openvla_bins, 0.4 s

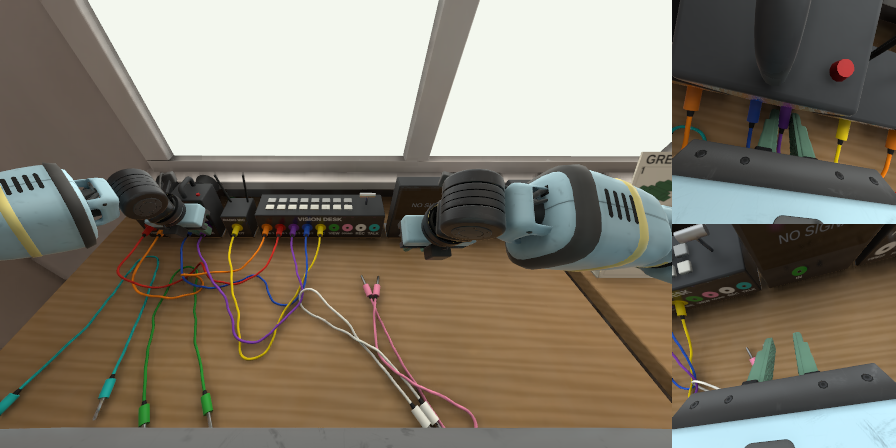R 169 46 481, 0 33 94, 100 0 0, 26. L -358 18 606, 0 34 94, 100 0 0, 16. Base. Head 0 46. Camera 504, 0 -70 -72

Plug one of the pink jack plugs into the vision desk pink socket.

127 129 128 128 129 129 60 128 128 126 128 128 128 61 128 128 128 128 128
